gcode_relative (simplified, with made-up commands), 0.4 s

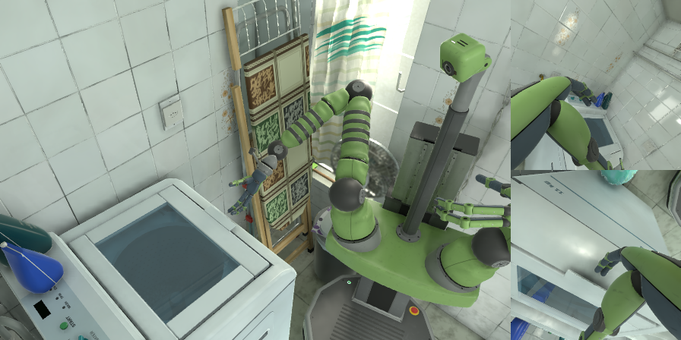R 217 -611 1108, 96 -27 5, 5 -1 -100, 118, tips 15 -28 141, 23 110 144, 6 110 144. L 398 41 1633, -37 -86 -35, -90 42 -8, 118, tips 15 27 141, 23 -110 144, 6 -110 144. Camera 1052 -52 2201, -63 -35 -69, -47 88 -1

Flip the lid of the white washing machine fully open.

T1 G91 G1 X26.8 Y-7.7 Z1.6
T2 G91 G1 X0.3 Y-0.3 Z0.0
